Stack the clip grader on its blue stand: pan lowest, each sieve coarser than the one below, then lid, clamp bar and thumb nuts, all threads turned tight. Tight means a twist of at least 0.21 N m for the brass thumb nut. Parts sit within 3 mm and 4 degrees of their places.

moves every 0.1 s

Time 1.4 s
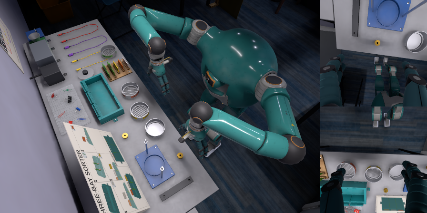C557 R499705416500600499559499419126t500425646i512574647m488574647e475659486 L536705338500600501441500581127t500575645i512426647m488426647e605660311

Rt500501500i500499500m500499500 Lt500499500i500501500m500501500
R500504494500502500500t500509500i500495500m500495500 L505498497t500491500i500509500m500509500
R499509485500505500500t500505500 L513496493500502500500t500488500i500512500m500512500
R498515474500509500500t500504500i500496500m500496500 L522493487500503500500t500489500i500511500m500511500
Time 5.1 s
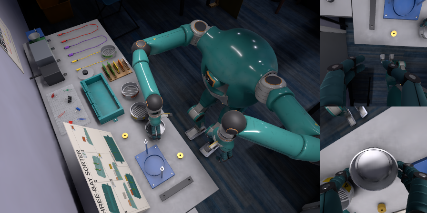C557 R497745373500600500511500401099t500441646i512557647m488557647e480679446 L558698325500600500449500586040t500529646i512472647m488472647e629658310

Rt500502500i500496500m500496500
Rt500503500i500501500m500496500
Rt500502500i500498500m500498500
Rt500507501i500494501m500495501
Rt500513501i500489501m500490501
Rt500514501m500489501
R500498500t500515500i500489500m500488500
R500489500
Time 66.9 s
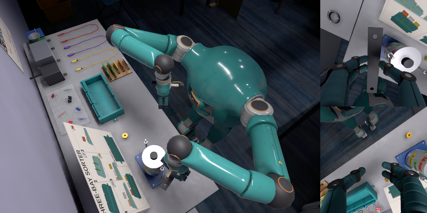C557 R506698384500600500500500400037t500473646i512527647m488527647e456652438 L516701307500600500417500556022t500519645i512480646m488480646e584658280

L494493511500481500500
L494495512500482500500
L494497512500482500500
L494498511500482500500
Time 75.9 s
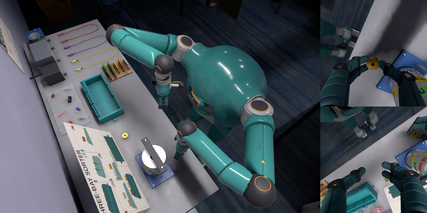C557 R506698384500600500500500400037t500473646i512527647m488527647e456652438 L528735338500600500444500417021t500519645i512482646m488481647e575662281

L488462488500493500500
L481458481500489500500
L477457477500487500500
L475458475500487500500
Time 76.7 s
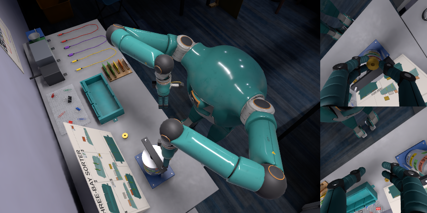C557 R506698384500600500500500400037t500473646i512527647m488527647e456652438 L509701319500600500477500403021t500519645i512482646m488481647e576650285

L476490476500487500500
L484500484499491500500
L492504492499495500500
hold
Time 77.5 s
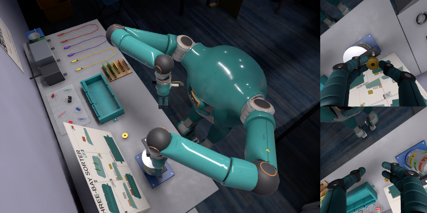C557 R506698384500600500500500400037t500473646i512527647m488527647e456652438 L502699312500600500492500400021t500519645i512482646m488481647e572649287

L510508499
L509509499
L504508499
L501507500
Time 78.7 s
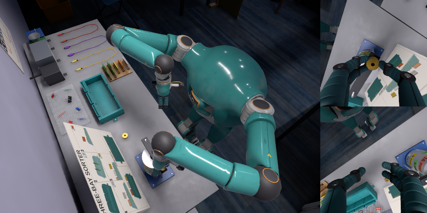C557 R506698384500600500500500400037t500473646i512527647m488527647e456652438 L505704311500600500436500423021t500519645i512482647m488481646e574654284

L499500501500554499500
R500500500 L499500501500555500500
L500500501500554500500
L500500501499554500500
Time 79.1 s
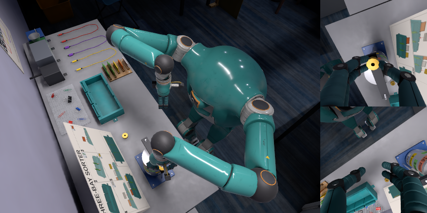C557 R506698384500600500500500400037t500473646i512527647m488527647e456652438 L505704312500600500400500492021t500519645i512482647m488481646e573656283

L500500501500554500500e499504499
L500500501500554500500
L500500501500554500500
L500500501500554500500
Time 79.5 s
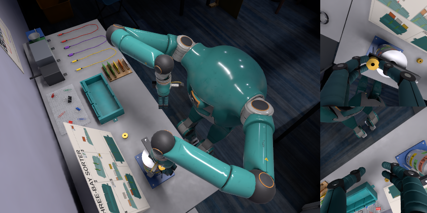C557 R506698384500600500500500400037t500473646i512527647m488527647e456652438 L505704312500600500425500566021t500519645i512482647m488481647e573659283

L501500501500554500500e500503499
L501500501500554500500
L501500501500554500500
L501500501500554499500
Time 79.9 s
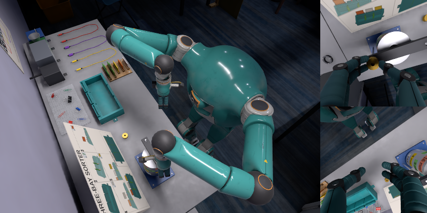C557 R506698384500600500500500400037t500473646i512527647m488527647e456652438 L505704312500600500495500600021t500519645i512482647m488481647e572661282

L501500500500554499500
L501500500500554500500
L501501500500554500500e501503499
L501500500500554500500
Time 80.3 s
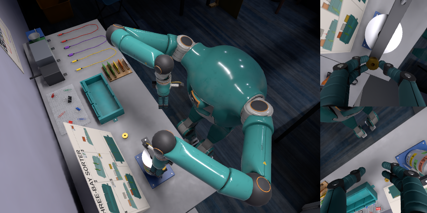C557 R506698384500600500500500400037t500473646i512527647m488527647e456652438 L505705312500600500568500573021t500519645i512482647m488481647e572663282

L501500500500554500500
L500501499500554499500
L500500499499554499500
L500500499500551500500t500490497i500508498m500508498
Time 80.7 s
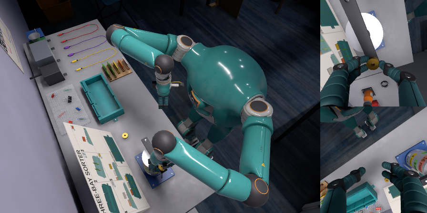C557 R506698384500600500500500400037t500473646i512527647m488527647e456652438 L505705312500600500600500503021t500519645i512482647m488481647e571666282

L500501499500534500500t500497499i500503499m500503499
L500500500500515500500t500501500i500499500m500499500
Lt500502500i500498500m500498500
L500501500500501500500t500503500i500497500m500497500
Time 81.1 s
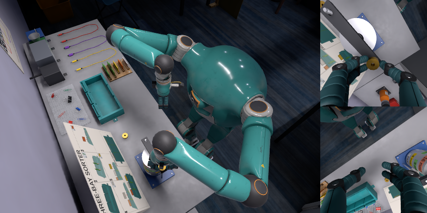C557 R506698384500600500500500400037t500473646i512527647m488527647e456652438 L505705312500600500598500481025t500521646i512480647m488479647e571667281

Lt500503500i500496500m500496500
Li500497500
L500500500500496500500t500502500e501497500
L500500500500477500500e500495501
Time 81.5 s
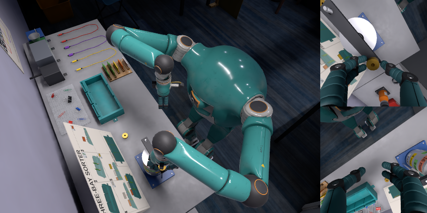C557 R506698384500600500500500400037t500473646i512527647m488527647e456652438 L505705312500600500599500486031t500524646i512477647m488476647e571667281

L499499500500457500500
L499499500500446500500
L500500500500445500500e502494500
L500500500500445501500
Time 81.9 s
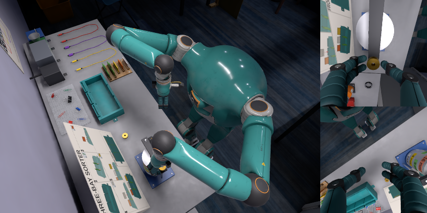C557 R506698384500600500500500400037t500473646i512527647m488527647e456652438 L505704312500600500580500560032t500525646i512476647m488476647e571665282

L500500501500444501500
L500501501500444500500e501493502
L499499500500445501500
L499499500500445501500
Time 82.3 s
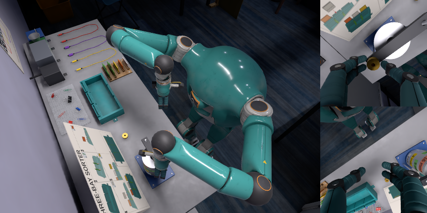C557 R506698384500600500500500400037t500473646i512527647m488527647e456652438 L505705312500600500511500599032t500525646i512476647m488476647e572662282

L500499500500445501500
L500501500501444500500e503492501
L500500500501444500500
L499499500500444500500
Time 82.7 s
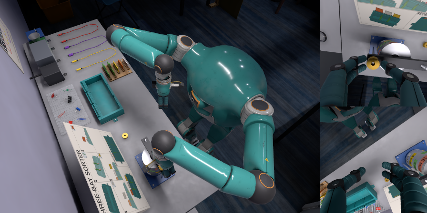C557 R506698384500600500500500400037t500473646i512527647m488527647e456652438 L505705312500600500434500575032t500525646i512476647m488476647e573659283

L500501499500444500500
L500500499500444501500
L500500500500445501500e502492502
L500500500500445500500
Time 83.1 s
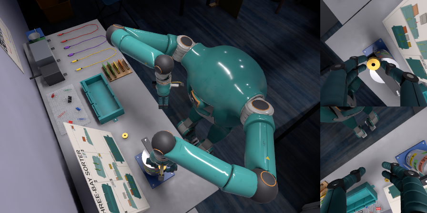C557 R506698384500600500500500400037t500473646i512527647m488527647e456652438 L505705312500600500400500503032t500525646i512476647m488476647e574657283

L500500500500445500500
L500500500500444500500
L500500500500444500500e502492502
L500500500500444500500
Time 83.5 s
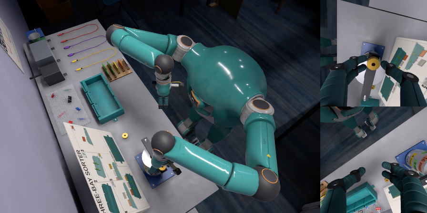C557 R506698384500600500500500400037t500473646i512527647m488527647e456652438 L505705312500600500430500429032t500525646i512476647m488476647e574654284

L500500500500445501500
L501500500500445501500
L501500499500444500500e504492502
L500500500501444500500
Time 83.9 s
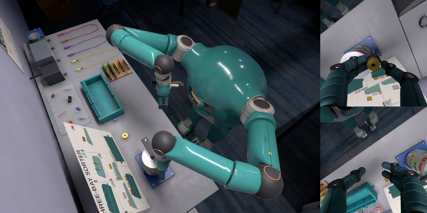C557 R506698384500600500500500400037t500473646i512527647m488527647e456652438 L505705311500600500504500400032t500525646i512476647m488476647e575651285

L500499500500444500500t500499500i500501500m500501500
L500499500500444500500t500496499i500504499m500504499
L500501500500448501500t500498500i500502500m500503500
L500500500500468501500t500496499i500504499m500504499e502494502
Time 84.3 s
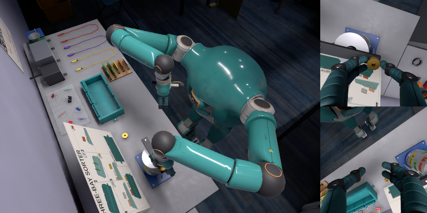C557 R506698384500600500500500400037t500473646i512527647m488527647e456652438 L505705312500600500572500431027t500523645i512479646m488479647e575649285

L501500500500488500500t500500501i500499500m500501500
Li500499500m500499500
Lt500501500i500503500m500503500
Lm500504500
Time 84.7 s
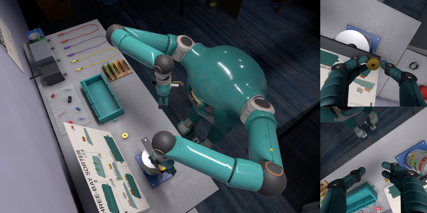C557 R506698384500600500500500400037t500473646i512527647m488527647e456652438 L505705312500600500575500434026t500523646i512480646m488480646e576648286

Li500504500
Li500504500m500499500
Lt500495499i500502499m500503499
Lt500490497i500506498m500507498
L500500500500504500500
L500500500500523500500
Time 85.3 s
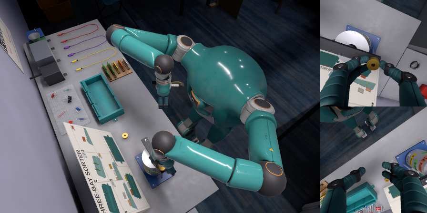C557 R506698384500600500500500400037t500473646i512527647m488527647e456652438 L505705312500600500571500430022t500521645i512482646m488482646e576648286

L500500500500543500500i500507498m500507498
L500500500500553500500
L499500500500555499500
L499500500500556499500e498504499
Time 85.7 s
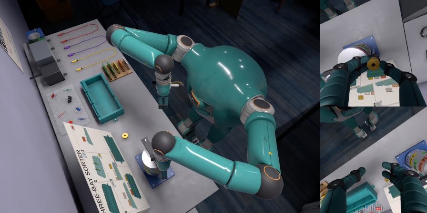C557 R506698384500600500500500400037t500473646i512527647m488527647e456652438 L505705312500600500502500400022t500521645i512483646m488482646e575652285

L499500500500556500500t500490497i500507498m500507498
L499500500500555500500t500489496i500508497m500508497
L499500500499555500500t500488496i500509497m500509497
L499500501499556500500
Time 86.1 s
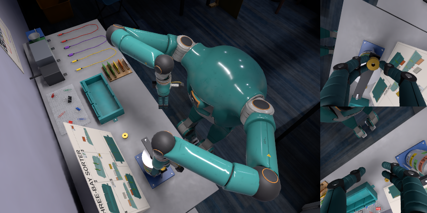C557 R506698384500600500500500400037t500473646i512527647m488527647e456652438 L505705311500600500428500430021t500520645i512483646m488482646e574654284

L500500501500555500500e499504499
L500500501500555500500
L500500501500556500500
L500500501500556499500
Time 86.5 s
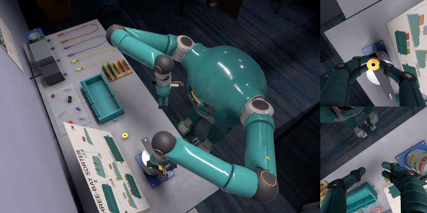C557 R506698384500600500500500400037t500473646i512527647m488527647e456652438 L505705312500600500400500505021t500520645i512483646m488482646e574657283

L500500501500556499500
L500500501500555500500e499504499
L500500501500555500500
L500500501500555500500
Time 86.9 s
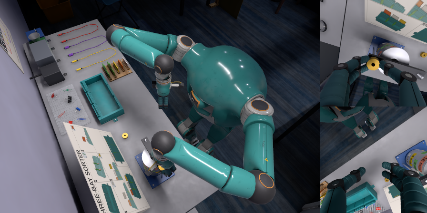C557 R506698384500600500500500400037t500473646i512527647m488527647e456652438 L505705312500600500435500576021t500520645i512483646m488482646e573659283

L500500501500555500500
L501500500500555500500
L501500500500556500500e498503500
L501500500499556500500
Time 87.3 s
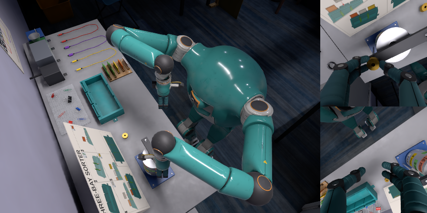C557 R506698384500600500500500400037t500473646i512527647m488527647e456652438 L505705312500600500512500599021t500520645i512483646m488482646e572662282

L501500500499555500500
L500500500500555499500
L500500500500555499500
L500500500500555500500e499502500
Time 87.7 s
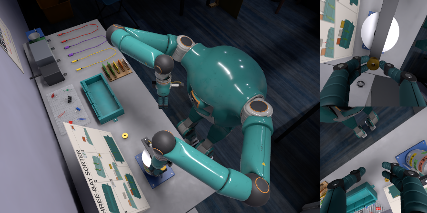C557 R506698384500600500500500400037t500473646i512527647m488527647e456652438 L505705312500600500580500560021t500520645i512483646m488482646e571665282

L500500499500555500500t500492498i500506498m500507498
L500500499500555499500
L500500499500552499500t500493498i500505498m500505498
L500500500500535500500t500498499i500502499m500502499
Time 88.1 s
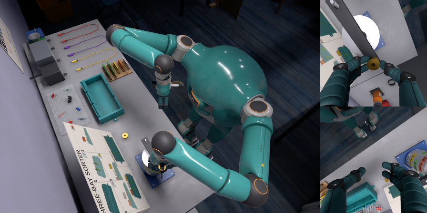C557 R506698384500600500500500400037t500473646i512527647m488527647e456652438 L505705312500600500599500488022t500521645i512482646m488482646e571667282

L500500500500516500500t500500499i500499500m500499500
Lt500502500i500498500m500498500
Lt500503500i500497500m500497500
Lt500503500i500497500m500497500
Lt500502500i500497500m500497500
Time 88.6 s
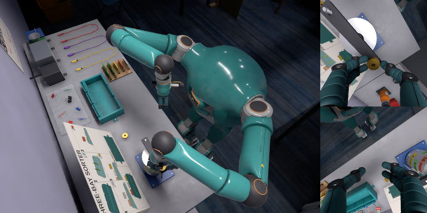C557 R506698384500600500500500400037t500473646i512527647m488527647e456652438 L505705312500600500598500480028t500524645i512479646m488479646e571667281

L500500500500496500500i500497500m500497500
L500500500500477500500
L500500500500457501500
L500500500500447501500e502492500
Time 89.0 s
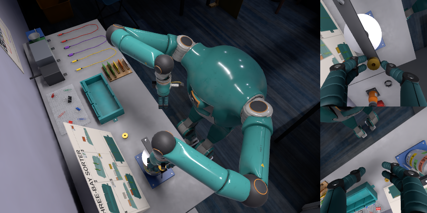C557 R506698384500600500500500400037t500473646i512527647m488527647e456652438 L505705312500600500599500513032t500525645i512477646m488476646e571667281

L501500500500445500500
L500499500500444500500
L500500500500444500500
L499500500500444501500e503492501
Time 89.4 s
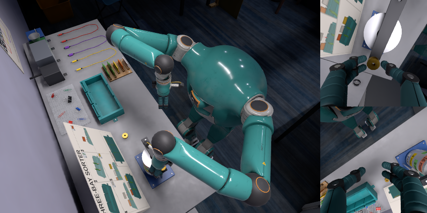C557 R506698384500600500500500400037t500473646i512527647m488527647e456652438 L505705312500600500558500582032t500525645i512476646m488476646e572664282

L500500500500445501500
L500499501500445501500
L500500501500445500500
L499500500500444500500
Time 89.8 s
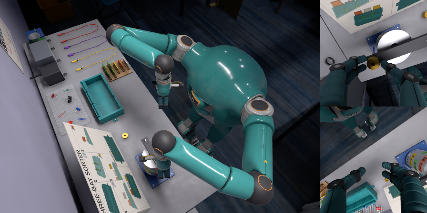C557 R506698384500600500500500400037t500473646i512527647m488527647e456652438 L505705312500600500480500598032t500525645i512476646m488476646e572661282

L499500500500444501500e503493501
L500500500500444501500
L500500500501445500500
L500500499501445500500e503493501
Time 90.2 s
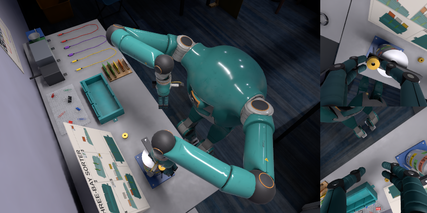C557 R506698384500600500500500400037t500473646i512527647m488527647e456652438 L505705312500600500415500552032t500525645i512476646m488476646e573659283

L500500499500444500500
L500500500500444501500
L500501500500445501500
L500500500500445500500e502492502
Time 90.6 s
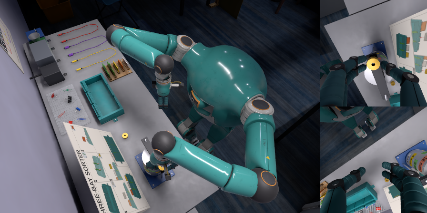C557 R506698384500600500500500400037t500473646i512527647m488527647e456652438 L505705312500600500404500473032t500525645i512476646m488476646e574656283

L500499500500445500500
L500499500500444500500
L501501500500444500500
L500500499500444500500e504492502
